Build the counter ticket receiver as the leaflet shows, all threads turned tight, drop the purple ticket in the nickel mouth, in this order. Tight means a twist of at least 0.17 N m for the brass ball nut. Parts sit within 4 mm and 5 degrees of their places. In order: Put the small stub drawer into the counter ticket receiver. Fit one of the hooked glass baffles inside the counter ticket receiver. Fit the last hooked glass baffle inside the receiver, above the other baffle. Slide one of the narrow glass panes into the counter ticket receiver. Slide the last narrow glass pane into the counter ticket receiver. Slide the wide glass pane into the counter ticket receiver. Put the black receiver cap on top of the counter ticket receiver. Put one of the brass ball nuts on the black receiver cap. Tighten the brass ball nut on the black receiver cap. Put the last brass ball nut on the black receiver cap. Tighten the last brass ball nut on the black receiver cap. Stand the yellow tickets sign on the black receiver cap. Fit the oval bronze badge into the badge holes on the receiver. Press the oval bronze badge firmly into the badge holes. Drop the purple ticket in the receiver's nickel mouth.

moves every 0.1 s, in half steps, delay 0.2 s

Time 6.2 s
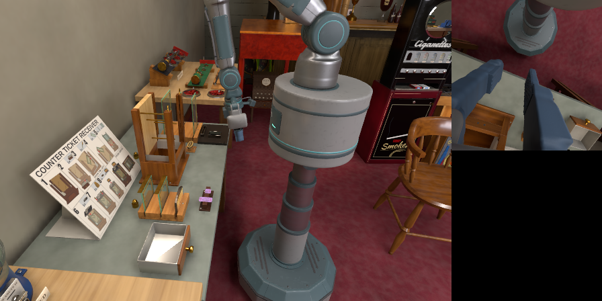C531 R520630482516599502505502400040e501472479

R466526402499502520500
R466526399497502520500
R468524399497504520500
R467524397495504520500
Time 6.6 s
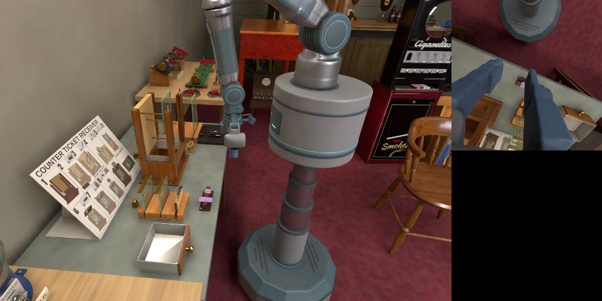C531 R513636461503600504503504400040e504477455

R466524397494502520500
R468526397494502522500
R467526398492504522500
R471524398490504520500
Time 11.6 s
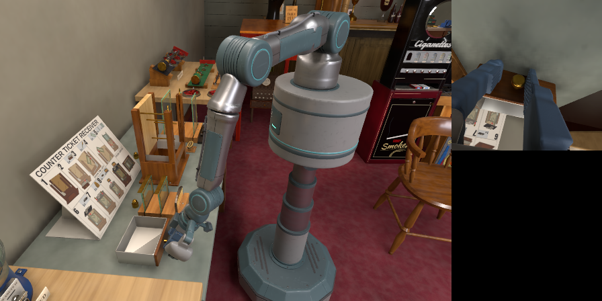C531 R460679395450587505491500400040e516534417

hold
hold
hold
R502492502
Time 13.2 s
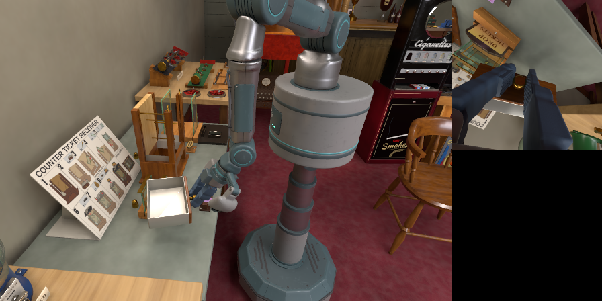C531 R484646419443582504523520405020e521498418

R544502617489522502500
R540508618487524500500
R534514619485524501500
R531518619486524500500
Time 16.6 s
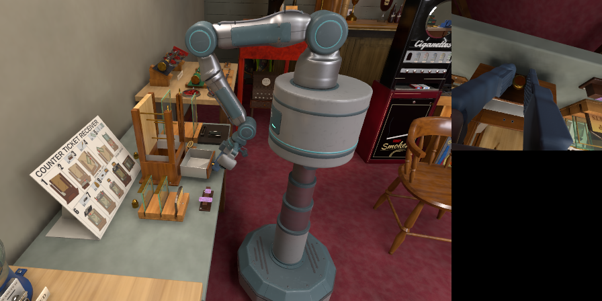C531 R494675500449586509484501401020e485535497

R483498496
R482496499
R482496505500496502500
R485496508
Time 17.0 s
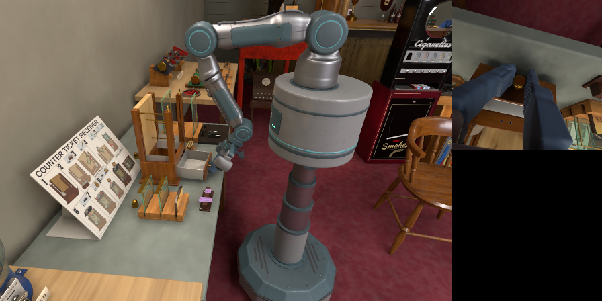C531 R490676499449586509484501401020e485534496

R493494507500498502500
hold
R502496500500500502500
hold
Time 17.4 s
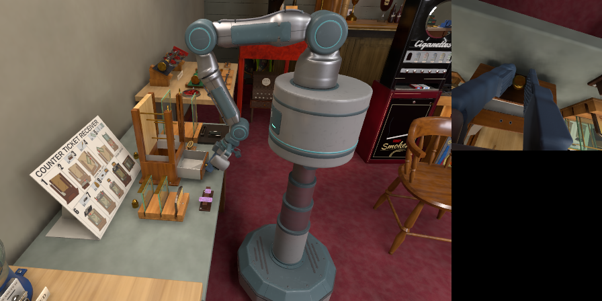C531 R488676500449586507487501401020e485533499

hold
R481496508500494502500
R458496517500490502500
R438496519
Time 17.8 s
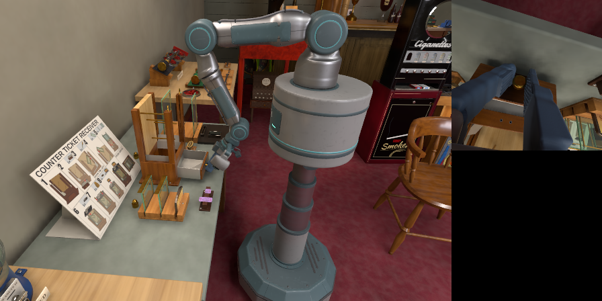C531 R487676500449585507487501401020e485533501

R429494512500498500500
R424494506
R424494506
R440496505
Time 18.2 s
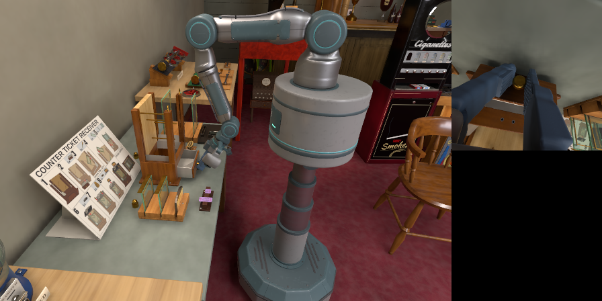C531 R471676504449586504492500400020e485527504

R458496503
R474496502
R482496501
R490496501
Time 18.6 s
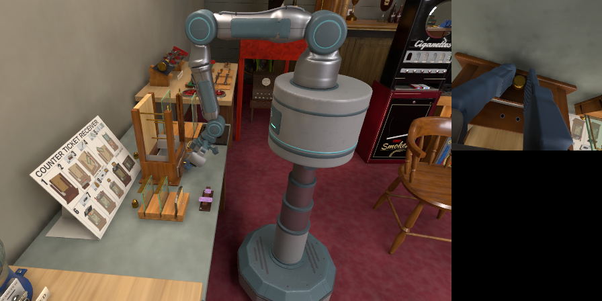C531 R461676505449586505492500400020e485526503

R498496500
hold
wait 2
R502498500500500500512
hold
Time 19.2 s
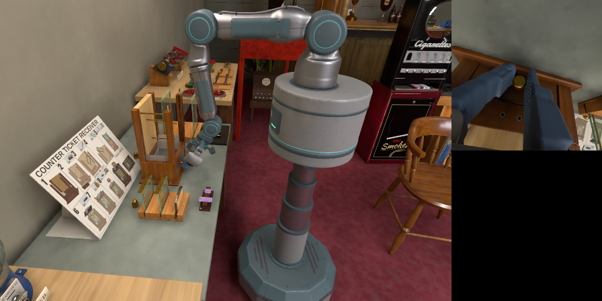C531 R459676505449586505492500400020e485526503

hold
hold
R504494500
R512478497
R523460492502498500500
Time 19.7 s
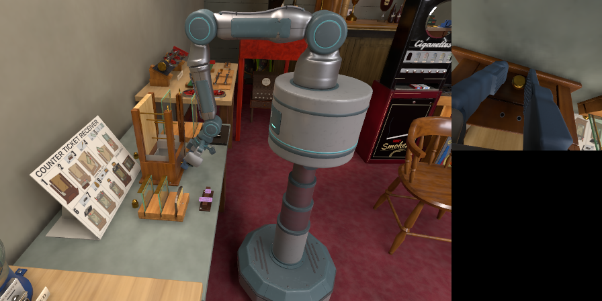C531 R459676505449586505492500400032e485526503

R532448473507484491500
R533442450513468483500
R527444416518454478500
R520450391518444473500
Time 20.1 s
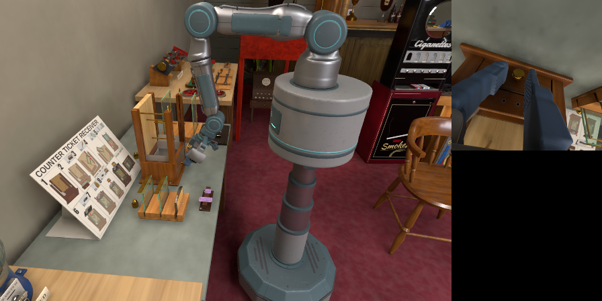C531 R464667501452587504500504400032e485514498

R512454378517440473500
R502454377516438474500
R484452382513432475500
R466450389513426475500
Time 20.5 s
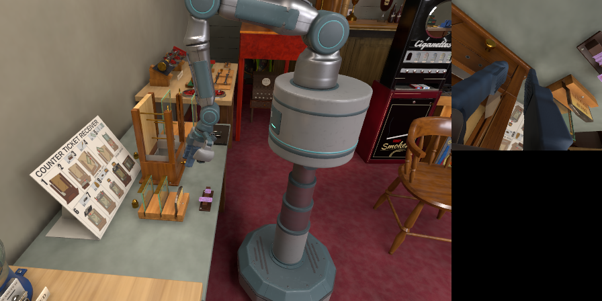C531 R468657478468595499541513410032e489499476

R451450398513422477500
R440452403512420478500
R442462421509426479500
R452474437509436482500
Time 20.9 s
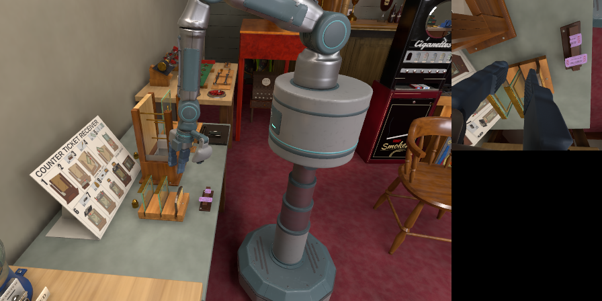C531 R458646453489599497588508454032e494491464

R472492461505454485500
R487502480504470491500
R497504494501484496500
R500498500
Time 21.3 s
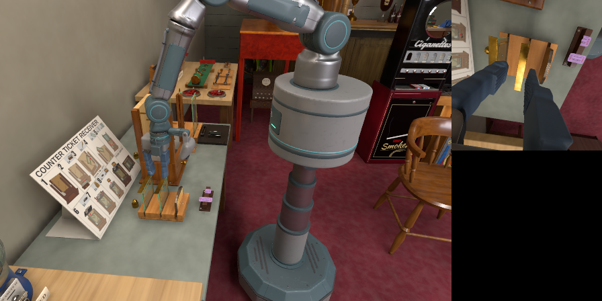C531 R450643443501600500599499487032e494496459

hold
hold
hold
hold
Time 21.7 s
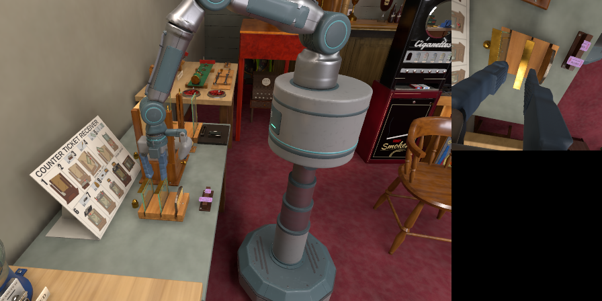C531 R450644443502600500600498492032e494496458

hold
R502498504
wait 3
R504516502500500498500
R504536500
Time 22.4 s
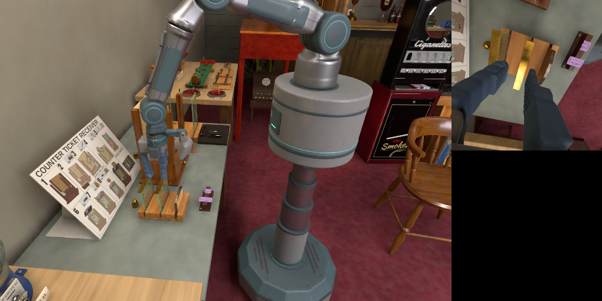C531 R450644443502600500600498492032e494496459

R504544500500502498500
R502538500
R500528502
R498518504
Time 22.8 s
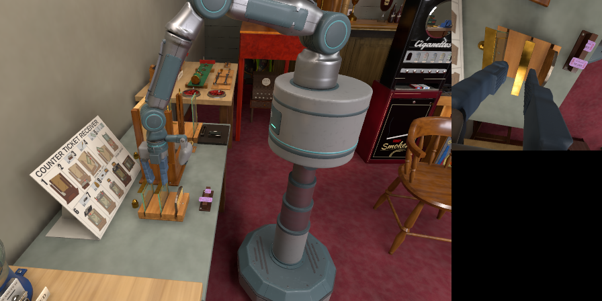C531 R451652443503600500600497491032e492504458

hold
hold
R502496500
hold
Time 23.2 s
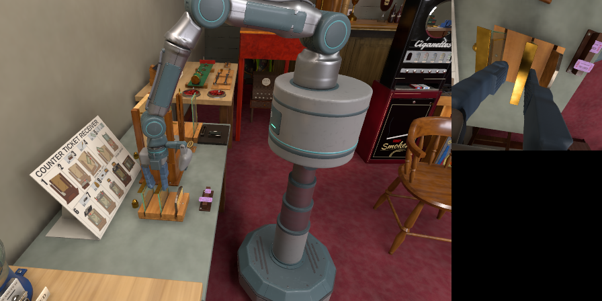C531 R450655443503600500600497491032e492507458

hold
hold
R502498502500500500468
hold
hold
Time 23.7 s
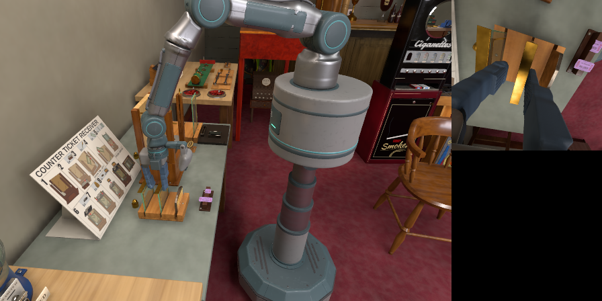C531 R450655443503600500600497491032e492507458

R500496502
hold
R498494502
hold
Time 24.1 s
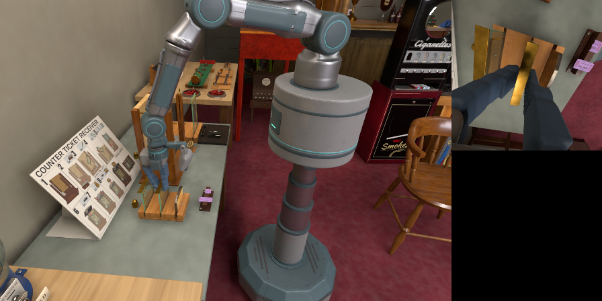C531 R451656443504600500600496491014e492507458

hold
hold
R500494502500500502513
hold
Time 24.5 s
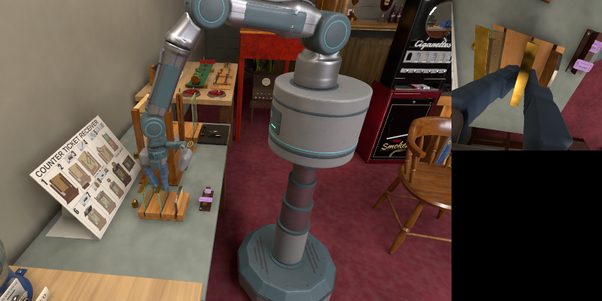C531 R451656443504600500600496491013e492507458

hold
R502498502
R502498502
R502496502
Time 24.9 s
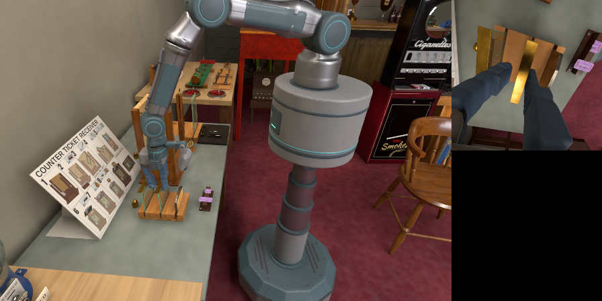C531 R450655443503600501600497491026e492507458

R502494502
hold
hold
hold
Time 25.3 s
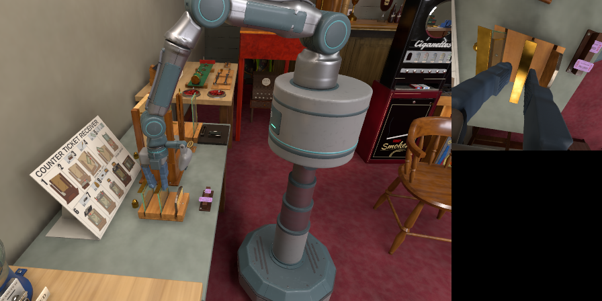C531 R450655443503600501600497491026e492506458

R502498502500500500474
hold
hold
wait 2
R500496502
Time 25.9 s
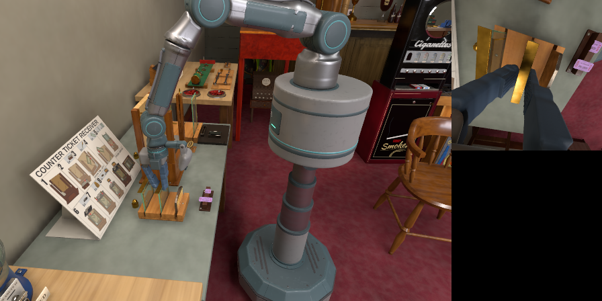C531 R450655443504600501600497491015e492507458

hold
hold
hold
R502480502
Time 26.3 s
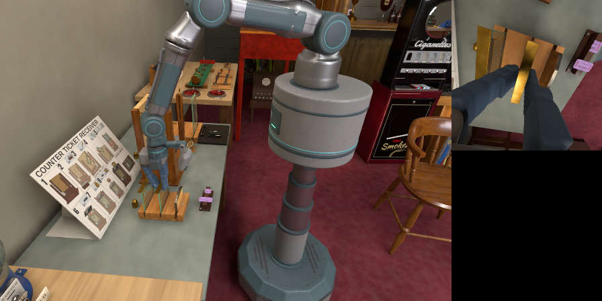C531 R450655443504600501600496491015e492507458

R502460502
R502436504498508500500
R503420508496518496500
R502400520493530491500
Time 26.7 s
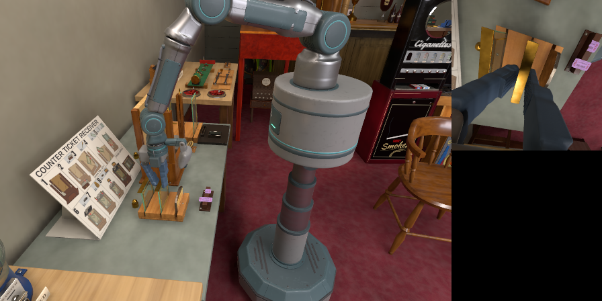C531 R450650443503600500599497491015e493500459

R503388530490542485500
R504382538488546484500
R505382542488546483500
R505384550484546483500
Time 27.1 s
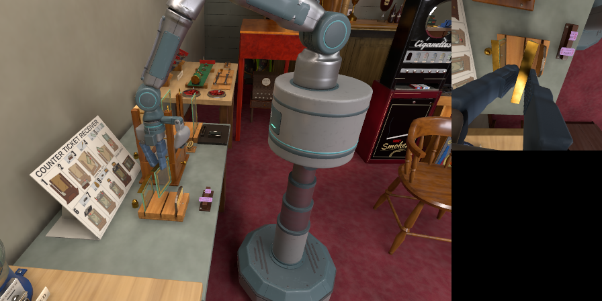C531 R451625448511599492592487463015e497483468

R505388558482544482500
R505392563478542481500
R504394568475542481500
R503396572475542482500
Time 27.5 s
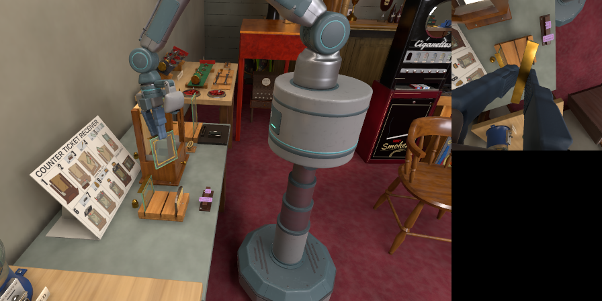C531 R451604458517596477575472440015e503468483

R504400575475540480500
R502404575476538479500
R497408580476536479500
R494416588478538481500
